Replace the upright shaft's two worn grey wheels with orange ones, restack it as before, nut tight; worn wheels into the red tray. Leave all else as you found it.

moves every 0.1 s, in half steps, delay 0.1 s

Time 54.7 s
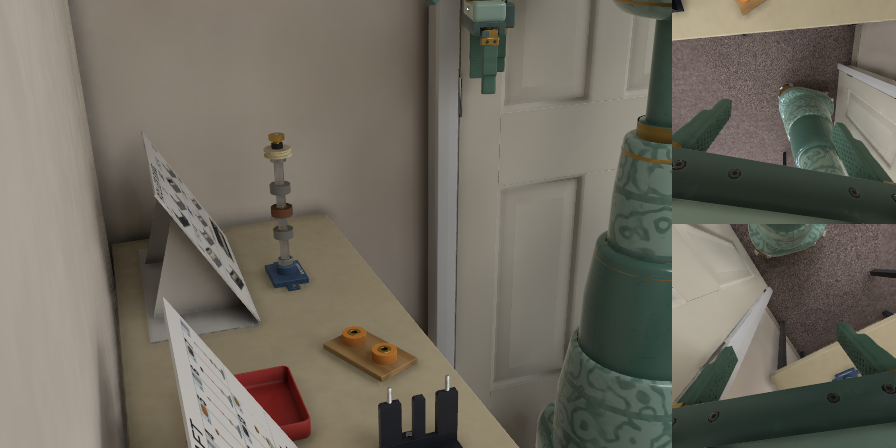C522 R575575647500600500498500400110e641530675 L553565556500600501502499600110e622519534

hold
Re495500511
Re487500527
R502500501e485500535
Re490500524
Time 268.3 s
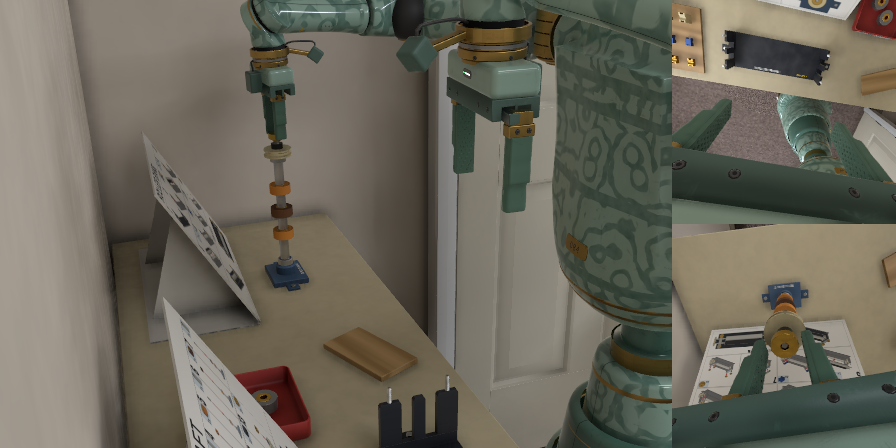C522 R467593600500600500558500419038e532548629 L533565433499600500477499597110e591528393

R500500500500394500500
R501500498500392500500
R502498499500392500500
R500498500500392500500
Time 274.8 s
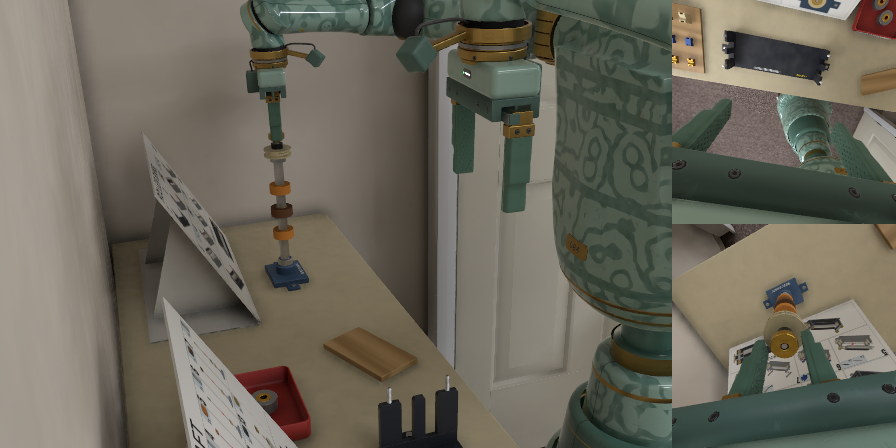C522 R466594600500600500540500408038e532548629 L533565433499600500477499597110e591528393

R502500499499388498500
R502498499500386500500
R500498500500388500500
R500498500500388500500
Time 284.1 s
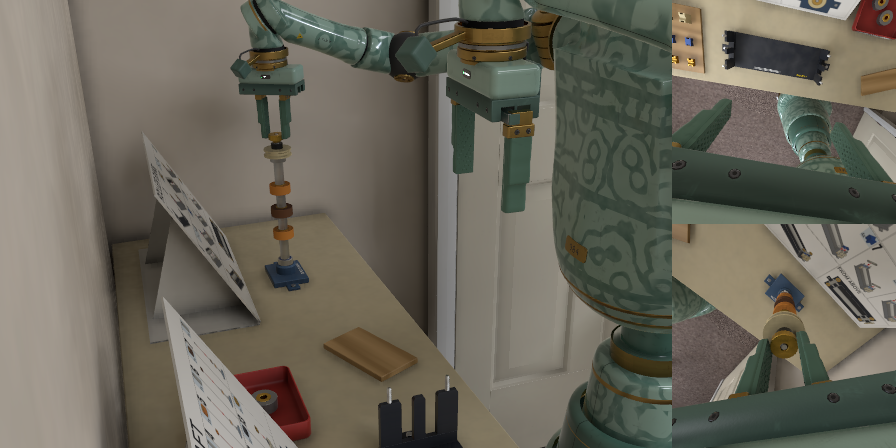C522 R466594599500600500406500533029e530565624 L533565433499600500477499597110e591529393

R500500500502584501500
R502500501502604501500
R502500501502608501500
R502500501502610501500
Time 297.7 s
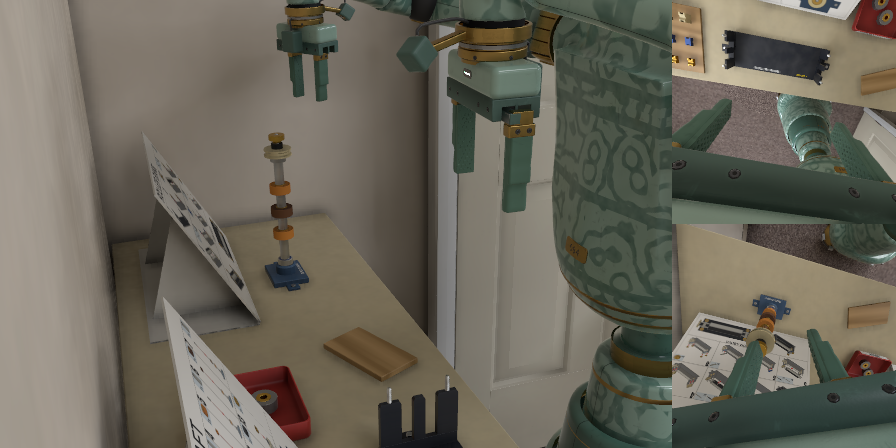C522 R484576597500600500571500429050e541540638 L533566433499600500477499597110e591529393

hold
hold
hold
hold
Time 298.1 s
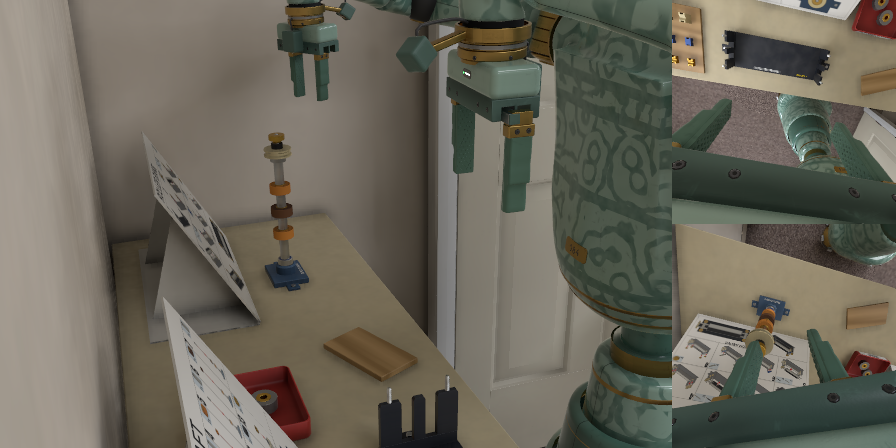C522 R484576597500600500571500429050e541540637 L533565434499600500477499597110e591529393

hold
hold
hold
hold
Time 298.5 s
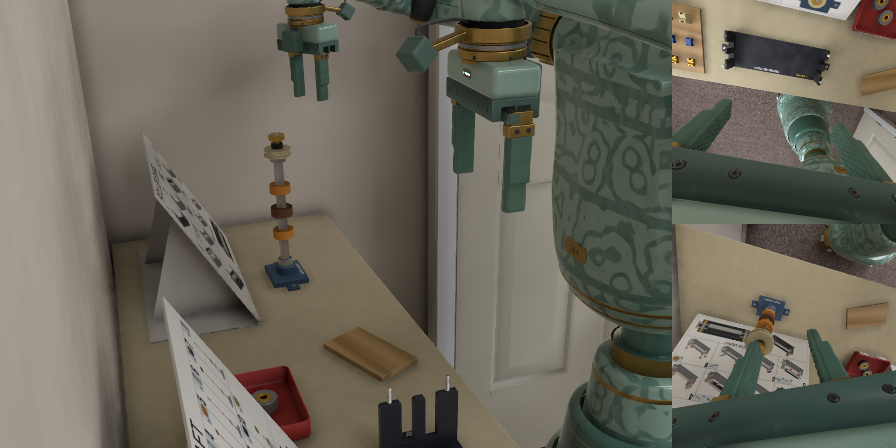C522 R484576597500600500571500429050e540540637 L533565434499600500477499597110e591529393

done
